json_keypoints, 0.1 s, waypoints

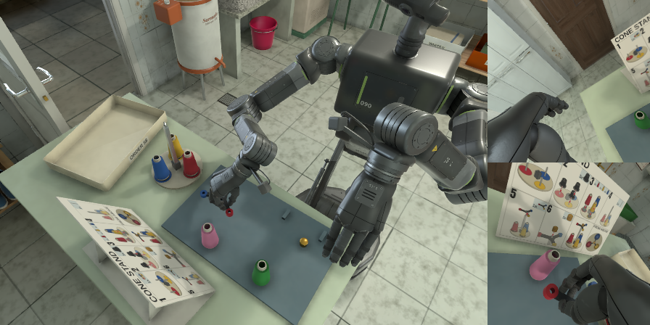R 562 -253 123, 0 0 -100, 77 -64 0, 6, tips 14 36 125, 24 56 126, 6 58 125, -9 40 58, -21 39 53. L 603 71 380, 0 0 -100, -100 0 0, 96, tips 15 12 123, 21 -106 124, 4 -106 125, -13 -107 122, -28 -104 102. Camera 938 78 941, -51 -36 -78, -56 83 -1
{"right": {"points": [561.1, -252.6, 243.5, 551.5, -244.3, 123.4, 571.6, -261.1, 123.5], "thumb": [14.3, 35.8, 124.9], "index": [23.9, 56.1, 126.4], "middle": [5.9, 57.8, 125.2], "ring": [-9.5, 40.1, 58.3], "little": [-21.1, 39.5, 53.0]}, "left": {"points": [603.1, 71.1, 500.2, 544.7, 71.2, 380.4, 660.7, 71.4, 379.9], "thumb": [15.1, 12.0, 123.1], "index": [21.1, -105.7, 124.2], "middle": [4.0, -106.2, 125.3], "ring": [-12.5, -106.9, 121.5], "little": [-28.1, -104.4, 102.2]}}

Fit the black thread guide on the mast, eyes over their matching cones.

{"right": {"points": [534.6, -330.4, 306.5, 525.9, -326.2, 186.5, 544.2, -334.3, 186.6], "thumb": [17.9, 55.8, 117.9], "index": [21.4, 44.8, 122.3], "middle": [5.2, 50.1, 121.7], "ring": [-10.4, 41.1, 56.3], "little": [-21.1, 40.5, 52.0]}, "left": {"points": [602.9, 69.9, 500.1, 544.5, 70.6, 380.3, 660.5, 70.4, 379.9]}}
